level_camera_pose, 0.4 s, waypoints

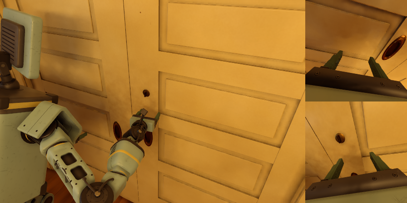R -21 617 862, 32 11 94, 95 0 -32, 80. L -478 898 1051, 44 29 85, 89 0 -46, 80. Camera 1676, -1 54 84, 100 1 0
R495654466532511594595500468080 L381724513544529585589500454080

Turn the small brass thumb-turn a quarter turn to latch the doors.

R504663453531511594595500469080
